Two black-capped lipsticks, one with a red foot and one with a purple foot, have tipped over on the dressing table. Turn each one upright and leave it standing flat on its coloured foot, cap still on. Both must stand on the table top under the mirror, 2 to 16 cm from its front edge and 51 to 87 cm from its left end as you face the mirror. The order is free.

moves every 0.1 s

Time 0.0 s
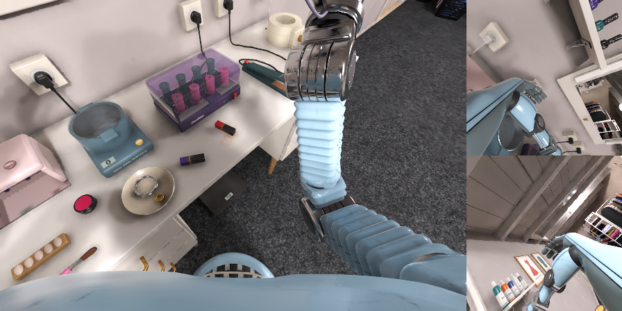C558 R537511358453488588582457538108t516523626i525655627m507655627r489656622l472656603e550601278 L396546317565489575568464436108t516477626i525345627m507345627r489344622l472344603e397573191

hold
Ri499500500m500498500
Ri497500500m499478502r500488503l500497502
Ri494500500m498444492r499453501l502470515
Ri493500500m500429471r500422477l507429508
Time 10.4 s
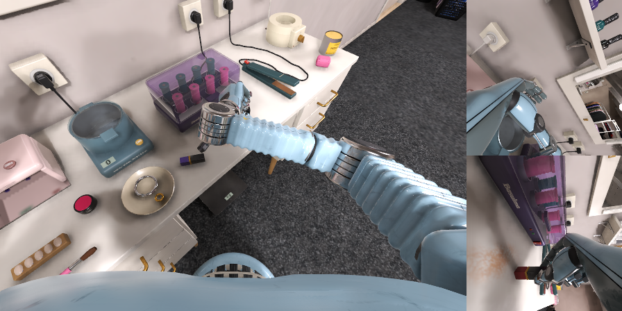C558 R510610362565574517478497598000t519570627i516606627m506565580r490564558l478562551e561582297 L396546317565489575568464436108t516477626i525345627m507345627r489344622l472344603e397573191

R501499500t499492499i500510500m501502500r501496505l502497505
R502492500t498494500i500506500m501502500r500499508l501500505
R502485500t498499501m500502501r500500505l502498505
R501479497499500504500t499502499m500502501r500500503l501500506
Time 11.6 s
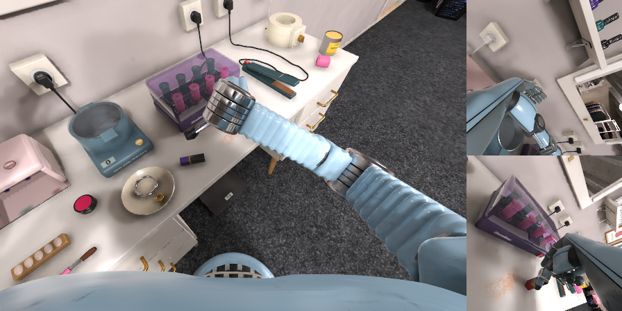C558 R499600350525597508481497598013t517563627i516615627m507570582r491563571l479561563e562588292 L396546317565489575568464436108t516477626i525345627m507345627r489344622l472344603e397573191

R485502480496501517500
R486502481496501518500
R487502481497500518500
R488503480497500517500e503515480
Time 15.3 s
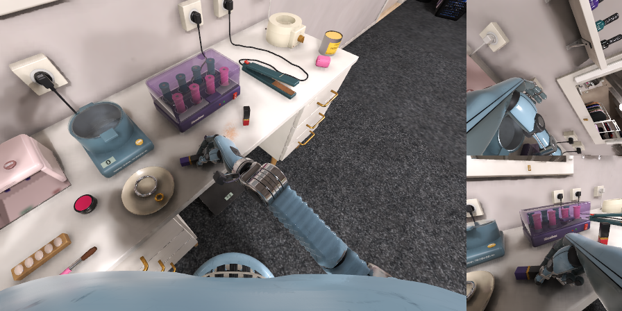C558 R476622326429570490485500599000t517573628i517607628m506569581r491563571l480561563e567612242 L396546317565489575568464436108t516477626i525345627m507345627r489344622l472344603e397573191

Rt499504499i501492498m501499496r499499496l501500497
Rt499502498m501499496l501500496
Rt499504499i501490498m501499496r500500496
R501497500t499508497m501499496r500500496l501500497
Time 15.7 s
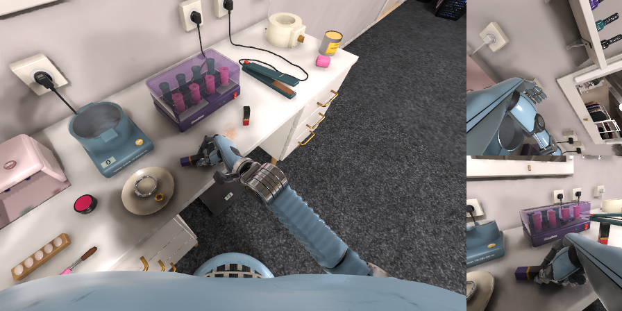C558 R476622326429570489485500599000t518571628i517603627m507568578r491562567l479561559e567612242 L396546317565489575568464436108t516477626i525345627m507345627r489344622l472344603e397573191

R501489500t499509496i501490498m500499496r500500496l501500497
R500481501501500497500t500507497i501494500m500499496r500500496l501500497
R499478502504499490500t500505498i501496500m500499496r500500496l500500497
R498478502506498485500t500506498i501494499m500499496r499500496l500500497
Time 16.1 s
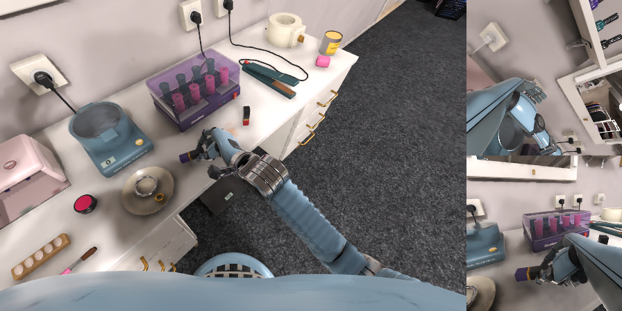C558 R477615326436577492484498599000t517572627i517604628m507567573r491562562l479561554e566611246 L396546317565489575568464436108t516477626i525345627m507345627r489344622l472344603e397573191

R499481502506497484500i501492498m500500496r499501497l500500497
R499483503506497484500t500507497i501491498m500500496l500501497e495494531
R500485503506498483500t501508497i502490498m501500496r500502498
R500486503506498483500t501509497m501500497
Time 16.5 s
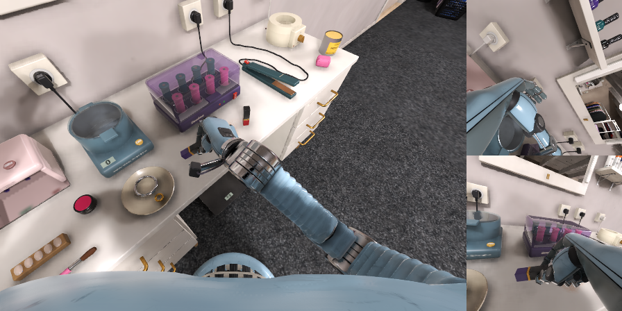C558 R478608327458591498480493598000t517572626i517604627m507568569r491563559l478562551e563609258 L396546317565489575568464436108t516477626i525345627m507345627r489344622l472344603e397573191

R500488504506497484500i502489498m500501497r499502499
R500490504506497484500
R500492504506498483500t501508497i501490498
R500493504506498483500t501507497i501492498r500501499
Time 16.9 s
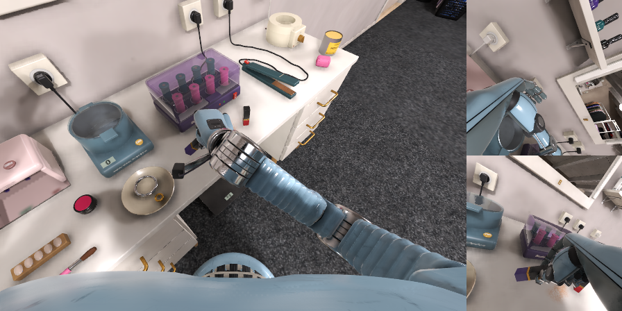C558 R479604330482598506474490596000t517572626i517604627m507569567r490564558l478562551e559605269 L396546317565489575568464436108t516477626i525345627m507345627r489344622l472344603e397573191

R500495504506497484500t501508497i501491498
R501496504506497484500
R500497504505498483500t501507498i501493498e493487521
R500499504506498483500t501505499i501494499e493487520
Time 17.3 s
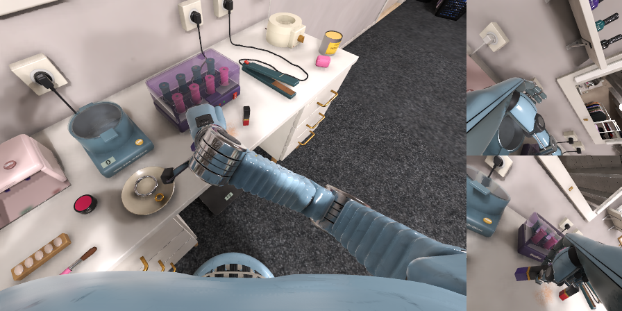C558 R480603332507599514468488594000t517572626i517604627m507569566r490565557l478562551e555601278 L396547317565489575568464436108t516477626i525345627m507345627r489344622l472344603e397574191

R500500504506498484500t500506498i501493498
R500501503505498484500t500507497i501492498
R500501503506497484500t500508497i501491498
R499503502506497484500t501506498i501494499
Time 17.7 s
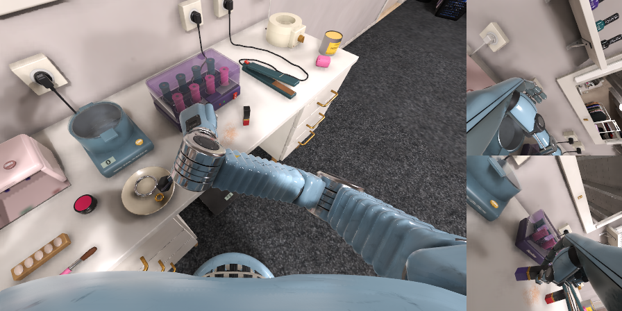C558 R481604334530592524462488592000t517572626i517604627m507569566r490565557l478562551e552596285 L396546317565489575568464436108t516477626i525345627m507345627r489344622l472344603e397573191

R500505502506498483500i501493499
R499505502506498483500t500507498i501492499
R499506501506497484500t500508497i501491498
R499506500505497485500t501509497i502490498
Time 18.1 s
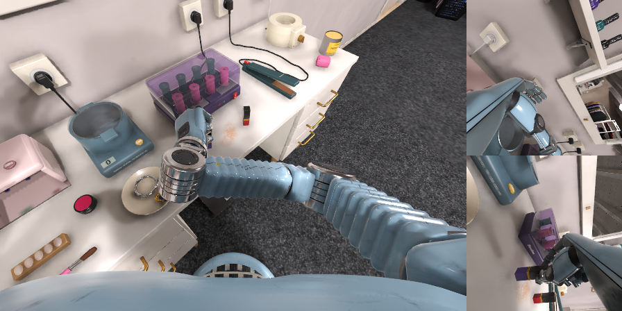C558 R482606335551579534455490589000t517572626i516604627m507569566r490565557l478562551e548593289 L396546317565489575568464436108t516477626i525345627m507345627r489344622l472344603e397573191

R499505500504498488500i502489497e493493508
R499504499503499492500e495494506
R500502499501500496500e497497502
Ri501491498
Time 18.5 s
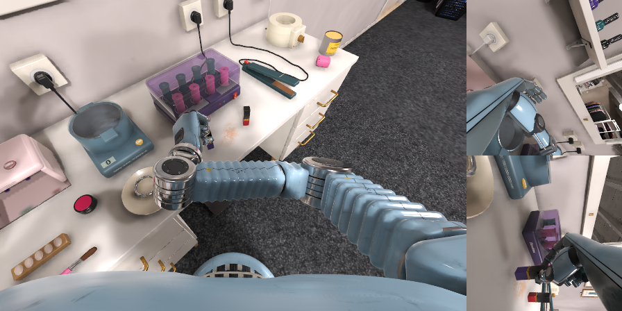C558 R482607335559572537454492588000t518572626i517603627m507569566r490565557l478562551e546590291 L396546317565489575568464436108t516477626i525345627m507345627r489344622l472344603e397573191

Rt500508497
Rt500505498i501494499m500500499
R500501500500500501500t500504499i501495500
R501506500501500503500m500500501r500500501
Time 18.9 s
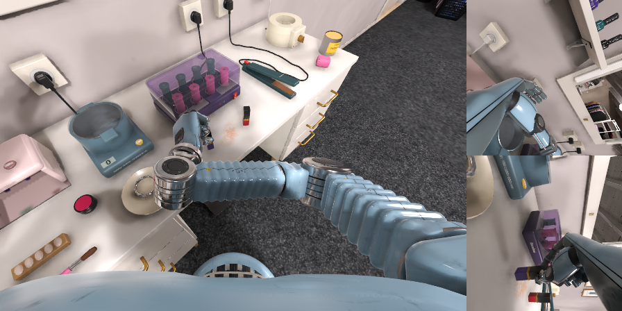C558 R481607335558573537454492588000t517572626i517604628m507569566r490565557l478562551e546591291 L396547317565489575568464436108t516477626i525345627m507345627r489344622l472344603e397573191

R501509499502500503500i501495499
R501509499
R501507500
R500504500
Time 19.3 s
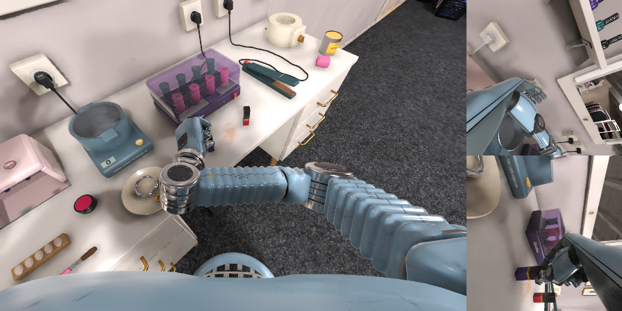C558 R482611335557573538454489588000t517571627i517604628m507569567r490565558l478562551e548592289 L396547317565489575568464436108t516477626i525345627m507345627r489344622l472344603e397573191

R500502500
Rt501506498i501494499l501500500
Rt501507498i501493499
Ri501492498m500500499
Rt501508497i501491498
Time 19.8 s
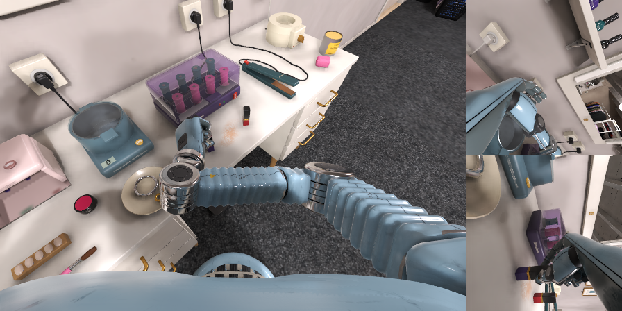C558 R482611335556573539454489588000t517572627i516604627m507569567r490565558l478562551e548592289 L396547317565489575568464436108t516477626i525345627m507345627r489344622l472344603e397573191

Rt501505499i501494499
R501502500t500501500i500499500m500500501
R501503500t500498500i500502500
Rt500497501i500504500
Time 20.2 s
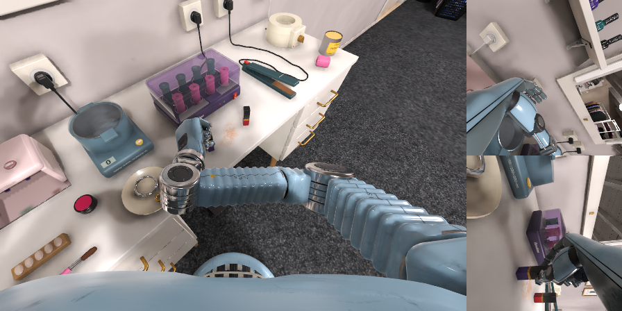C558 R482612335556573538454489588000t517571627i516605628m507569567r490565558l478562551e548593289 L396546317565489575568464436108t516477626i525345627m507345627r489344622l472344603e397573191

Rt500494500i500508500m500500502r500499502l500499502
Rt500484501i500519500m500500507r500499506l500500504
R499497499t500480501i500524500m500501508r500499505l500500505
R497492498t499482501m500501508r500500509l501500504
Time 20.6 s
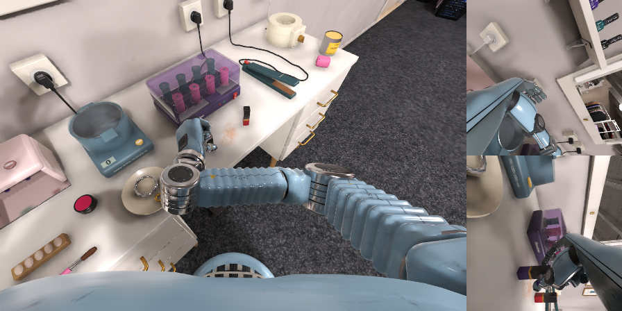C558 R482612335557573538454489588026t516555630i516624628m507569574r491563563l478562555e548593289 L396546317565489575568464436108t516477626i525345627m507345627r489344622l472344603e397573191

R492483498502500500500t500493499m500500507l501501503
R485470499507500500500t500498498m500499505r500500506l502498505
R480462501511500499500l501499504
R477462504513500499500l501499503e474482514
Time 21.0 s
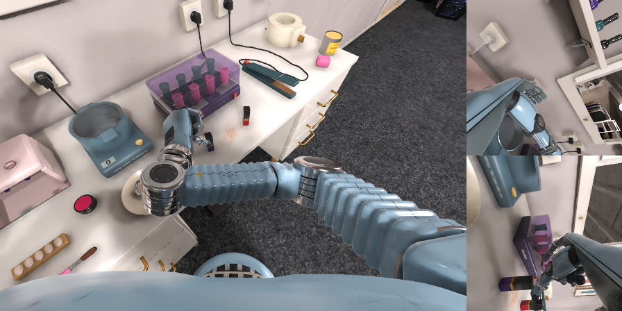C558 R476600335557569545454481587039t517545628i516632628m507569580r491563571l479561561e541589292 L396546317565489575568464436108t516477626i525345627m507345627r489344622l472344603e397573191

R477464510514500499500m500499502
R477465516514500498500l501500501
R476467520513500498500
R476470523512499499500
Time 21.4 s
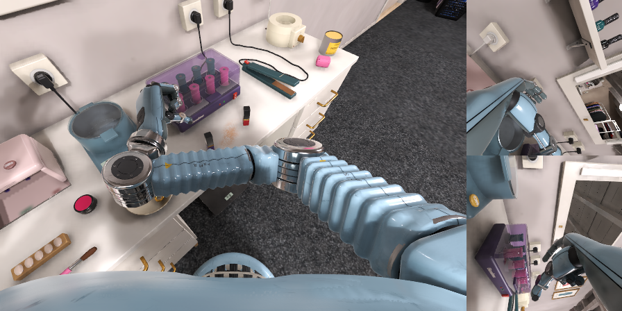C558 R465584342559557558454465582039t517545628i516632628m507569581r491563571l480561562e530580297 L396546317565489575568464436108t516477626i525345627m507345627r489344622l472344603e397573191

R479475524511499500500
R484481522509499500500e489482508
R489488516506499500500e493483508
R495494508
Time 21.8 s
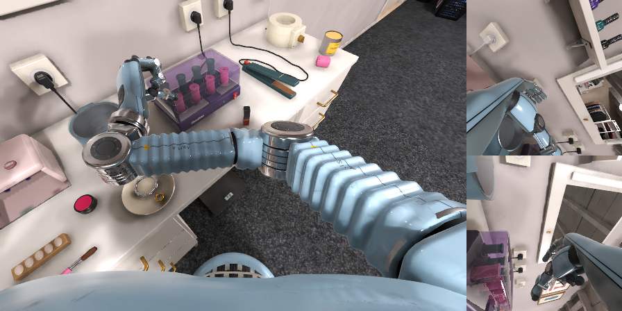C558 R458575352559548565453455576039t517546628i516632628m507569582r491563571l480561562e524573300 L396547317565489575568464436108t516477626i525345627m507345627r489344622l472344603e397574191

hold
hold
hold
hold
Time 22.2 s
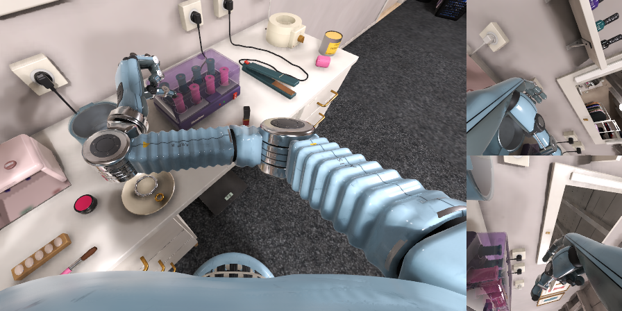C558 R457574352558548565453455576039t517546628i516632628m507569582r491563571l480561562e524572301 L396547317565489575568464436108t516477626i525345627m507345627r489344622l472344603e397574191

hold
hold
hold
hold
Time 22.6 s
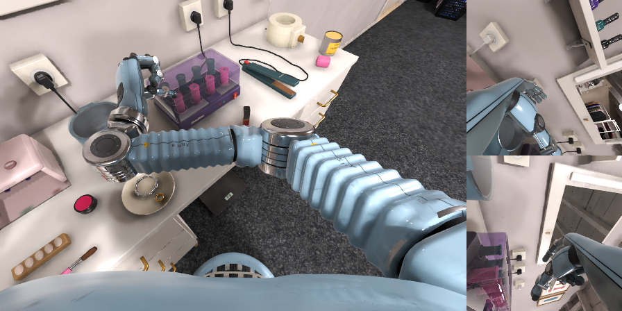C558 R457574352558548565453455576039t517546628i516632628m507569582r491563571l480561562e524572301 L396547317565489575568464436108t516477626i525345627m507345627r489344622l472344603e397574191

hold
hold
hold
hold
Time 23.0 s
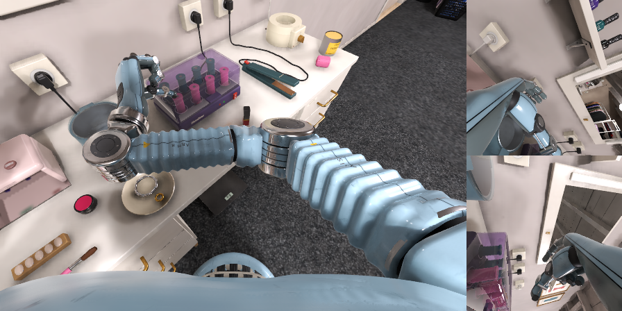C558 R457574352558548565453455576039t517546628i516632628m507569582r491563571l480561562e524572301 L396547317565489575568464436108t516477626i525345627m507345627r489344622l472344603e397574191

done
